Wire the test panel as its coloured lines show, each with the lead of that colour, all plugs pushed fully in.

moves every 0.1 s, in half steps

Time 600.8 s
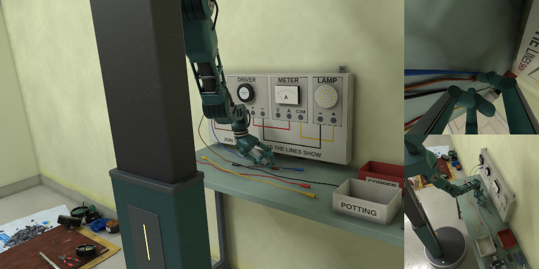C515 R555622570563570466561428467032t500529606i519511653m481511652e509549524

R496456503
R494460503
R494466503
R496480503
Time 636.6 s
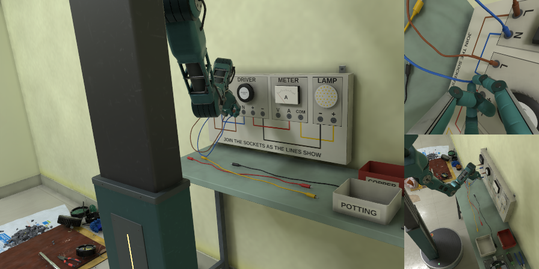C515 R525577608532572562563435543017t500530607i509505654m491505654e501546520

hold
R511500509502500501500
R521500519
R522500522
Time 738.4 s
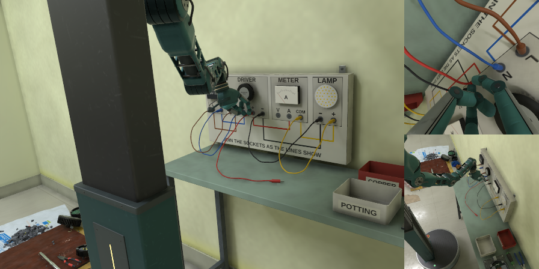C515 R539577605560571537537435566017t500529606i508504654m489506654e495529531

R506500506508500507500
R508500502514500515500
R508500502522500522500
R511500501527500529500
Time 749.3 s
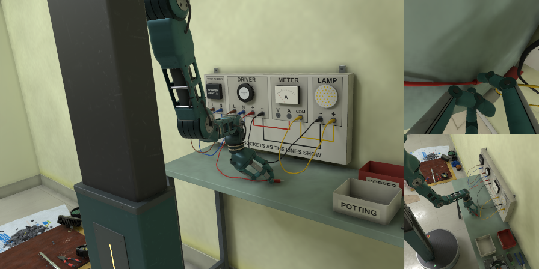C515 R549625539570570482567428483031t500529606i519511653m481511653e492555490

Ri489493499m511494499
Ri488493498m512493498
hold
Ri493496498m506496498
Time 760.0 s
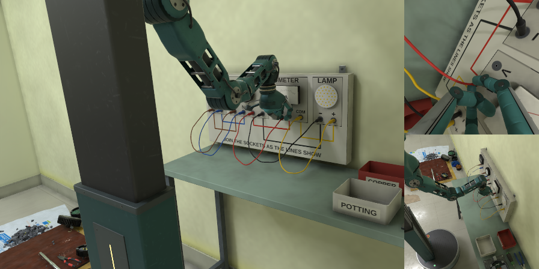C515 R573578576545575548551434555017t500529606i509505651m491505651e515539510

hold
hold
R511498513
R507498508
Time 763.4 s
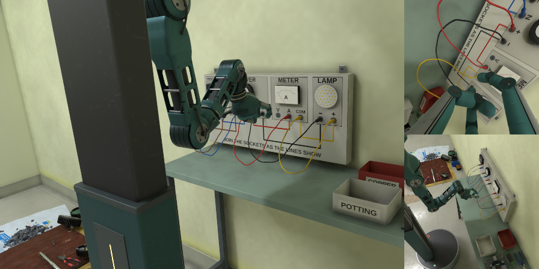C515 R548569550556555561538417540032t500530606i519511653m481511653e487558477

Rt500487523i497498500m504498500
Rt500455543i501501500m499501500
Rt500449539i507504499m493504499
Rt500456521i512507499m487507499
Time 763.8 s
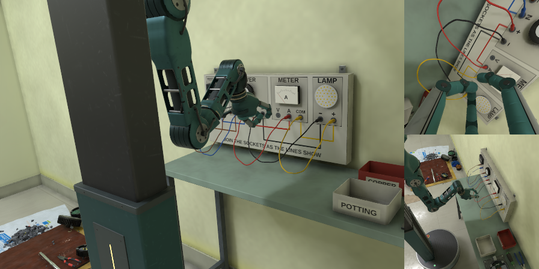C515 R548569549556555561538417540018t500493645i519511653m481511653e487558477

Rt500470507i515509500m485509500
Rt500477502i516509500m484509500
Rt500481501i514508500m486508500
hold
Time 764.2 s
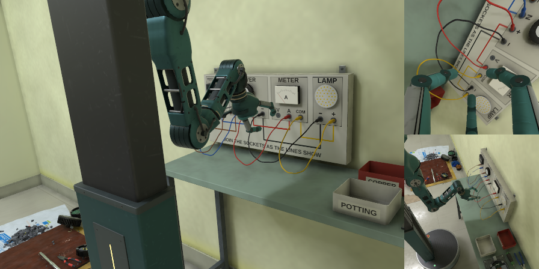C515 R548569550556555561538417540068t500459652i537521652m463521653e487558477

Rt500493500
hold
hold
hold
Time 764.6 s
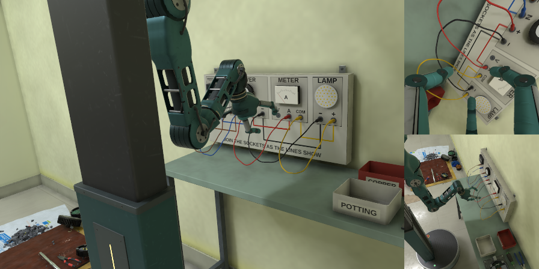C515 R548569550556555561538417540079t500452652i541524652m458524652e487558478

hold
hold
hold
hold
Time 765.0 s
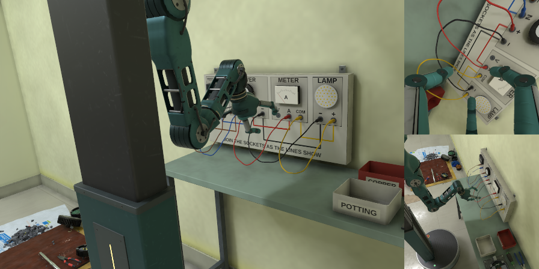C515 R548569550556555561538417540080t500452652i542524652m458524652e487558478

done
